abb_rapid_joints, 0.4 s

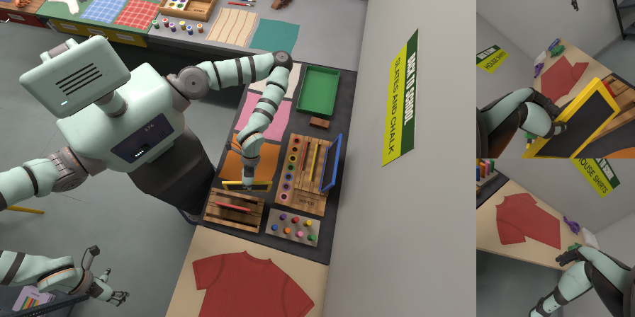R joints -9 136 -13 134 75 -25 76, 345 -364 253, -12 0 -99, 99 0 -12, 81, tips 13 -10 103, 18 89 104, 3 90 105. L joints 52 79 -57 136 78 -60 50, 373 177 223, 0 0 -100, -73 68 0, 5, tips 13 -30 104, 18 -47 105, 4 -47 106. Torso joints 323. Base. Camera 546 46 1049, -30 19 -93, 66 75 -6
T_ROB_R: MoveAbsJ [-9.1,135.8,-12.7,134.5,74.5,-24.9,76.4], vmax, fine, tool0;
T_ROB_R: g_MoveTo 80.6;
T_ROB_R: Set_thumb [12.6,-10.3,103.3];
T_ROB_R: Set_index [17.8,89.0,104.3];
T_ROB_R: Set_middle [3.4,89.6,105.3];
T_ROB_L: MoveAbsJ [52.1,79.2,-56.6,136.3,77.9,-60.1,49.5], vmax, fine, tool0;
T_ROB_L: g_MoveTo 4.6;
T_ROB_L: Set_thumb [12.8,-30.1,104.5];
T_ROB_L: Set_index [17.7,-47.3,105.2];
T_ROB_L: Set_middle [4.0,-47.4,105.6];
Set_torso [322.7];
Set_base [0.0,0.0,0.0];

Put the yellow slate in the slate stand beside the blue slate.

T_ROB_L: MoveAbsJ [47.9,87.6,-54.4,134.0,75.5,-56.8,55.4], vmax, fine, tool0;
T_ROB_L: g_MoveTo 0.0;
T_ROB_L: Set_thumb [14.7,-49.7,96.6];
T_ROB_L: Set_index [16.9,-35.6,100.3];
T_ROB_L: Set_middle [4.1,-38.8,101.6];
Set_base [0.0,0.1,0.0];
